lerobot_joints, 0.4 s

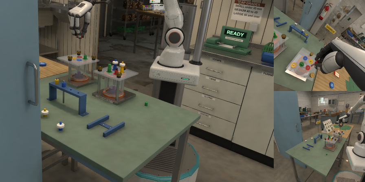R joints 87 12 101 24 64 -102, 217 -545 281, 1 -2 -100, 91 -41 2, 8, tips 21 50 177, 34 80 179, 9 78 178, -14 61 80, -31 60 72. Torso joints 540. Base. Camera 1745 91 611, -92 -16 -37, -21 97 11
{"j1.pos": 87.3, "j2.pos": 12.1, "j3.pos": 101.4, "j4.pos": 24.5, "j5.pos": 64.1, "j6.pos": -101.8, "grip.pos": 6, "thumb_x.pos": 21.3, "thumb_y.pos": 49.8, "thumb_z.pos": 177.0, "index_x.pos": 34.4, "index_y.pos": 80.3, "index_z.pos": 178.7, "middle_x.pos": 8.9, "middle_y.pos": 78.3, "middle_z.pos": 178.1, "ring_x.pos": -14.2, "ring_y.pos": 61.1, "ring_z.pos": 79.6, "little_x.pos": -31.3, "little_y.pos": 59.6, "little_z.pos": 72.2, "t1.pos": 539.6, "forward.pos": 0.0, "left.pos": 0.0, "turn_left.pos": 0.0}

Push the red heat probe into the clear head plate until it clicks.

{"j1.pos": 87.3, "j2.pos": 12.2, "j3.pos": 102.1, "j4.pos": 25.1, "j5.pos": 63.1, "j6.pos": -101.7, "grip.pos": 0, "thumb_x.pos": 22.4, "thumb_y.pos": 61.2, "thumb_z.pos": 173.8, "index_x.pos": 32.8, "index_y.pos": 72.5, "index_z.pos": 176.6, "middle_x.pos": 8.7, "middle_y.pos": 74.0, "middle_z.pos": 176.0, "ring_x.pos": -14.4, "ring_y.pos": 61.5, "ring_z.pos": 79.3, "little_x.pos": -30.7, "little_y.pos": 59.6, "little_z.pos": 72.2, "t1.pos": 539.6, "forward.pos": -0.2, "left.pos": 0.0, "turn_left.pos": 0.0}
